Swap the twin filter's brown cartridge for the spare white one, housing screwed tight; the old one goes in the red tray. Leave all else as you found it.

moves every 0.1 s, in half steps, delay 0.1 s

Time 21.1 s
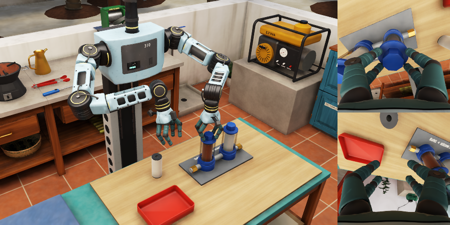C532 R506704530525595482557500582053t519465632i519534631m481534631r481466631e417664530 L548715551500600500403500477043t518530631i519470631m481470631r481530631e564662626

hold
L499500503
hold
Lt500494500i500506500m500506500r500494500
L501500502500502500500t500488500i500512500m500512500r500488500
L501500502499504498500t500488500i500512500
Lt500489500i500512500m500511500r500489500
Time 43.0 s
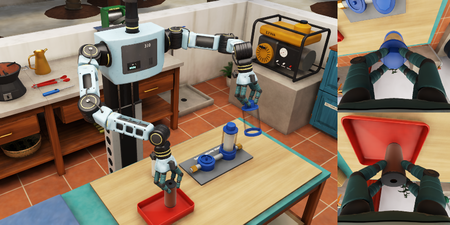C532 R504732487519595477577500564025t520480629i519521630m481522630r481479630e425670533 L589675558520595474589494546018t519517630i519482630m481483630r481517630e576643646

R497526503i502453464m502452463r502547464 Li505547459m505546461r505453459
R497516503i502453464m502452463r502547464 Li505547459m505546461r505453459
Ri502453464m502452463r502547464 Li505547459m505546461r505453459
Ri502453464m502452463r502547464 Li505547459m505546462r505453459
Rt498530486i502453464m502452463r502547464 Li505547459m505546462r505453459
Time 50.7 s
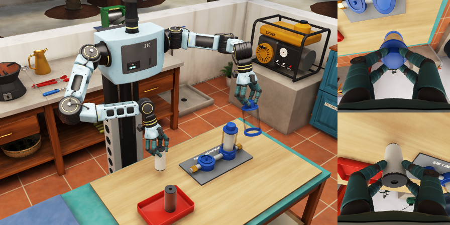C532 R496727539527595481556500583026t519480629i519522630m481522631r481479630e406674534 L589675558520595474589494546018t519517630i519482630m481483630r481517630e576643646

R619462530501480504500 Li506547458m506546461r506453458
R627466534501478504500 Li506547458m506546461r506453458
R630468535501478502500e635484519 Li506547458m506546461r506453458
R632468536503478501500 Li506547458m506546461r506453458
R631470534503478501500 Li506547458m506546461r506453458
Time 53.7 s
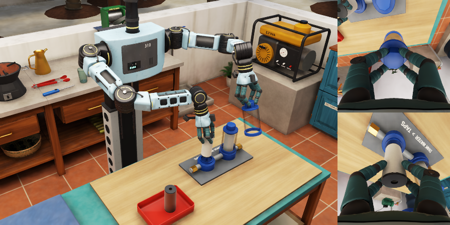C532 R547721551526596492531500595026t519480629i519522630m481522630r481479630e456668548 L590675558520595474589494546018t519517630i519482630m481483630r481517630e576643646

R497512499503500495500 Li506547458m506546461r506453458
R498512501t499531484i501451462m501451462r501548465 Li506547458m506546461r506453458
R496514501 Li506547458m506546461r506453458
R496512501i501451462m501451462r501548465 Li506547458m506546461r506453458
R496514501i501451462m501451462r501548465 Li506547458m506546461r506453458
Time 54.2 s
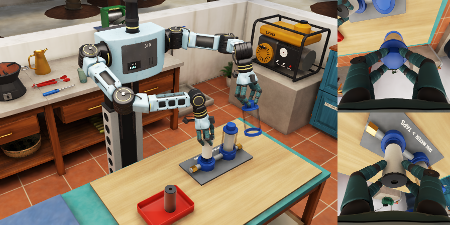C532 R547723551528596493531498595026t519480629i519522630m481522630r481479630e455669548 L589675558520595474589494546018t519517630i519482630m481483630r481517630e576643646

R496512501i501451462m501451462r501548465 Li506547458m506546461r506453458
R496512501i501451462m501451462r501548465 Li506547458m506546461r506453458
R496514501i501451462m501451462r501548465 Li506547458m506546461r506453458
R496520501i501451462m501451462r501548465 Li506547458m506546461r506453458
R498522501i501451462m501451462r501548465 Li506547458m506546461r506453458
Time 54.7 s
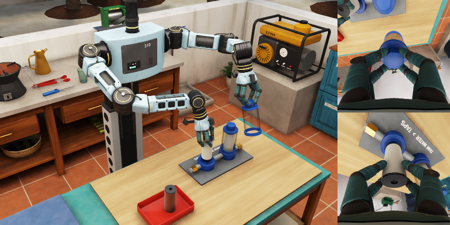C532 R547725551529595493531498595026t519480629i519522630m481522630r481479630e455670548 L589675558520594474589494546018t519517630i519482630m481483630r481517630e576643646

R496524499i501451462m501451462r501548465 Li506547458m506546461r506453458
R496524499i501451462m501451462r501548465 Li506547458m506546461r506453458
R496526499i501451462m501451462r501548465 Li506547458m506546461r506453458
R496526499i501451462m501451462r502548465 Li506547458m506546461r506453458
R496526501i501451462m501451462r502548465 Li506547458m506546461r506453458
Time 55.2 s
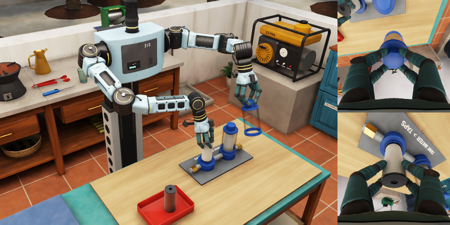C532 R547728551529595493531498595026t519480629i519522630m481522630r481479630e455671549 L589675558520594474589494546018t519517630i519482630m481483630r481517630e576643646

R496526501i501451462m501451462r502548465 Li506547458m506546461r506453458
R496526499i501451462m502451462r502548465 Li506547458m506546461r506453458
R496524499t499532482i500452464m500451464 Li506547458m506546461r506453458
R496522499 Li506547458m506546461r506453458
R497500499500500500500 Li506547458m506546461r506453458
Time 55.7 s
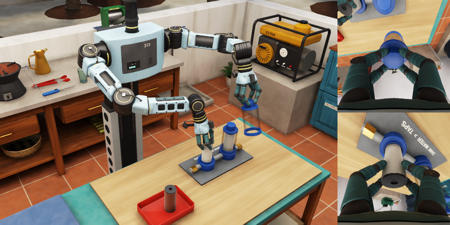C532 R547729551529595493531498595026t519480629i519522630m481522630r481479630e455671549 L589675558520594474589494546018t519517630i519482630m481483630r481517630e576643646

Li506547458m506546461r506453458
Li506547458m506546461r506453458
Li506547458m506546461r506453458
R496500501500500500500 Li506547458m506546461r506453458
Li506547458m506546461r506453458
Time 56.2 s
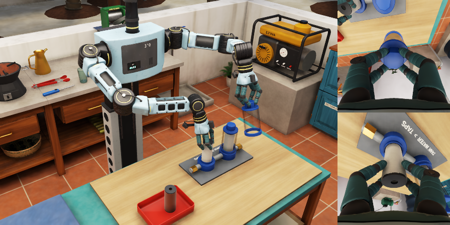C532 R548729551529595493530498595026t519480629i519522630m481522630r481479630e455671549 L589675558520595474589494546018t519517630i519482630m481483630r481517630e576643646

R496498501 Li506547458m506546461r506453458
Li506547458m506546461r506453458
Li506547458m506546461r506453458
Li506547458m506546461r506453458
Rt499527487i500458474m500458474r500541475 Li506547458m506546461r506453458
R496500501t500511496i500482493m500482493r500518493 Li506547458m506546461r506453458
R496502499t500499500i500501500m500501500r500499500 Li506547458m506546461r506453458
Rt500497500i500503500m500503500r500497500 Li506547458m506546461r506453458
Rt500496500i500504500m500504500r500495500 Li506547458m506546461r506453458
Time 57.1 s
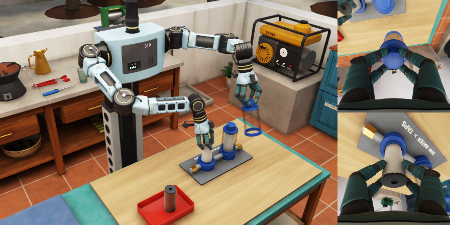C532 R548729551529595493530498595028t520479629i519523630m481523630r481477630e455671549 L589675558520595474589494546018t519517630i519482630m481483630r481517630e576643646

Rt499489501i500510500m500510500r500489500 Li506547458m506546461r506453458
R496500501500502500500t499487501i500511500m500511500r500488500 Li506547458m506546461r506453458
Rt499491502i500508501m500508501r500492501 Li506547458m506546461r506453458
Rt500496501i500503501r500497501 Li506547458m506546461r506453458
R496490501m500500501 Li506547458m506546461r506453458
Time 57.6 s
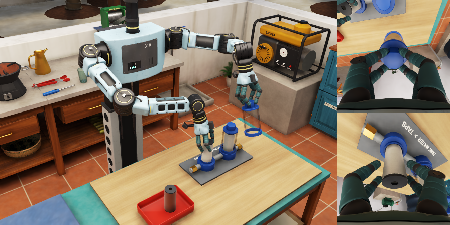C532 R547729551529595493531498595053t519465631i519535631m481535631r481465630e455672549 L589675558520595474589494546018t519517630i519482630m481483630r481517630e576643646

R496480501m500499500 Li506547458m506546461r506453458
R496462499 L487498500503500501500i506547458m506546461r506453458
R493444498 L473498496503500503500i506547458m506546461r506453458
R483430493500502500500 L449498492508500506500i506547458m506546461r506453458
R466424486500504500500 L424498487511500509500i506547458m506546461r506453458
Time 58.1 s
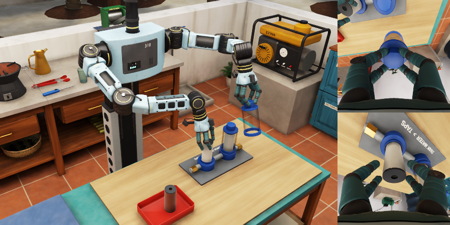C532 R547725551529595492531498595053t519465631i519534631m481534631r481466631e455670548 L588675558519595475589494546018t519517630i519482630m481483630r481517630e576643646

R441430473501510502500 L397498481517498513500i506547458m506546461r506453458
R416438463501514502500 L379498477522498516500i506547458m506546461r506453458
R395448451499520503500 L365500475525498519500i506547458m506546461r506453458
R381458445498524501500 L363502474525498519500i506547458m506546461r506453458
R373464441498526501500e429500463 L375512478523500518500i506547458m506546461r506453458e462490428
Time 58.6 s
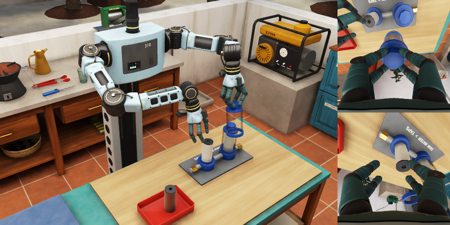C532 R536711546528596490538498593053t519465631i519534631m481534631r481466631e445667539 L570675554511598486589496546018t519517630i519482630m481483630r481517630e572642635

R371466442498526501500e389496459 L393524483520500515500i506547458m506546461r506453458e466492442
R379468445498524501500 L422544488515500512500i506547458m506546461r506453458e477500461
R391472452498520501500 L448564494i506547458m506546461r506453458e483522474
R416478463499516503500 L470580497504500505500i506547458m506546461r506453458e492534490
R441486475501512502500 L488590502i506547458m506546461r506453458e497542499
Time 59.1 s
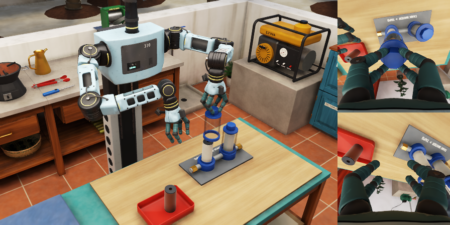C532 R513705534527595484552499585053t519465631i519534631m481534631r481466631e424666531 L550682551502600499589499546018t519517630i519482630m481483630r481517630e566642625

R466492486501508502500 L497594503i506547458m506546461r506453458e499542503
L501592504i506547458m506546461r506453458e499540503
L499584503i506547458m506546461r506453458
L499576503i506547458m506546461r506453458
L499560503i506547458m506546461r506453458
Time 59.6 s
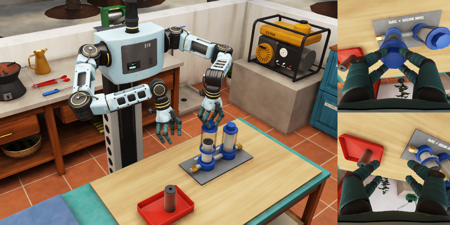C532 R505703531525595483557500582053t519465631i519534631m481534631r481466631e417665530 L548700550500600500589500546018t519517630i519482630m481483630r481517630e566650625

L499546503i506547458m506546461r506453458
L499532503i506547458m506546461r506453458
L499520503i506547458m506546461r506453458
L499510503i506547458m506546461r506453458
Li506547458m506546461r506453458
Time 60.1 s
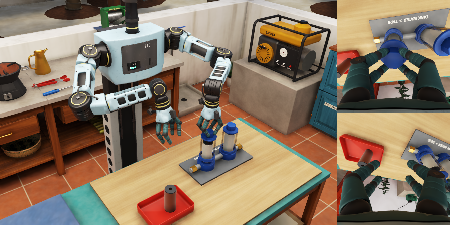C532 R505703531525595483557500582053t519465631i519534631m481534631r481466631e417665530 L548710550500600500589500546018t519517630i519482630m481483630r481517630e565654625

Li506547458m506546461r506453458
Li506547458m506546461r506453458
Li506547458m506546461r506453458
Li506547458m507546461r506453458
Li506547458m507546461r506453458
Li506547458m507546461r506453458
R499500503 L499496504i506547458m507546461r506453458
Li506547458m507546461r506453458
L501496504i506547458m507546461r506453458
Li506547458m507546461r506453458
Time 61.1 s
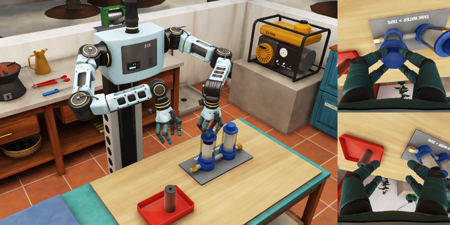C532 R505703531525595483557500582053t519465631i519534631m481534631r481466631e417665530 L548710551500600500589500546018t519517630i519482630m481483630r481517630e565654626

Li506547458m507546461r506453458
R499498503 L499498503i506547458m507546461r506453458
Li506547458m507546461r506453458
L497500503i506547458m507546461r506453458
L495502504i506547458m507546461r506453458
L495506504i506547458m507546461r506453458
L495508504i506547458m507546460r506453458
L497510503i506547458m507546460r506453458
